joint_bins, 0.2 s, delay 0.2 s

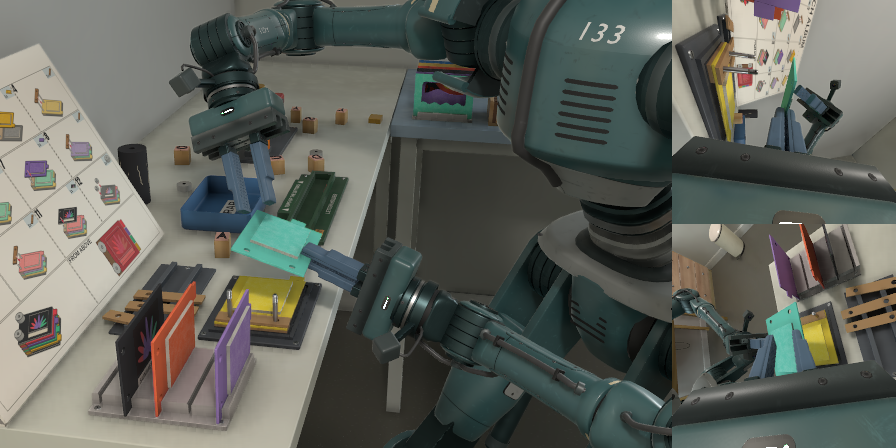R joints 71 67 -69 117 -70 62 -1, 414 -162 154, 9 66 -75, 72 -56 -41, 24. L joints 35 25 -92 109 93 43 23, 364 -110 89, 61 -74 28, -24 16 96, 2. Torso joints 342. Base. Camera 753 637 517, -45 -79 -42, -87 48 2

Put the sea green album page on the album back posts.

129 123 121 138 93 125 143 156 134 125 126 134 172 132 97 1 128 128 128 128
